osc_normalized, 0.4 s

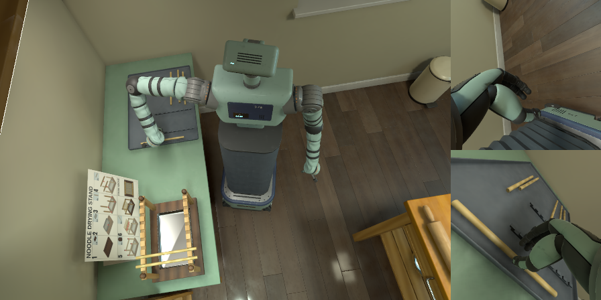R 30 -518 835, 0 0 -100, -97 -26 0, 21, tips 13 22 104, 18 56 105, 3 56 105. L 39 354 556, 5 -40 -92, 79 -55 28, 30, tips 13 -18 104, 17 -61 105, 3 -60 105. Base. Camera 723 40 2300, -40 -11 -91, -12 99 -6

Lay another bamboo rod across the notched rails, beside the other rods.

[-0.007, 0.006, -0.100, 0.000, 0.000, 0.000, 0.46, 0.000, 0.000, 0.000, 0.000, 0.000, 0.000, 0.000, 0.000, 0.000, 0.000, 0.000, 0.000, 0.000, 0.000, 0.000, 0.26, 0.000, 0.000, 0.000, 0.000, 0.000, 0.000, 0.000, 0.000, 0.000, 0.000, 0.000, 0.000]
